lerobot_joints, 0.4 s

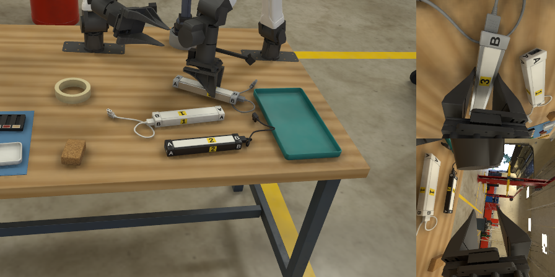R joints 12 -21 144 -24 56 70, 376 -101 220, 68 72 -13, -9 26 96, 44. L joints 51 18 108 47 97 -66, 327 70 21, 17 -2 -99, 89 -44 16, 40. Camera 1529 -187 815, -77 16 -62, 12 99 12
{"right_j1.pos": 11.8, "right_j2.pos": -20.6, "right_j3.pos": 144.4, "right_j4.pos": -24.4, "right_j5.pos": 55.5, "right_j6.pos": 70.4, "right_grip.pos": 59, "left_j1.pos": 50.5, "left_j2.pos": 18.3, "left_j3.pos": 107.8, "left_j4.pos": 46.8, "left_j5.pos": 96.7, "left_j6.pos": -65.8, "left_grip.pos": 54}

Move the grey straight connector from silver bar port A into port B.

{"right_j1.pos": 11.8, "right_j2.pos": -20.6, "right_j3.pos": 144.4, "right_j4.pos": -24.4, "right_j5.pos": 55.5, "right_j6.pos": 70.4, "right_grip.pos": 100, "left_j1.pos": 50.6, "left_j2.pos": 18.5, "left_j3.pos": 107.8, "left_j4.pos": 46.5, "left_j5.pos": 96.7, "left_j6.pos": -65.7, "left_grip.pos": 80}
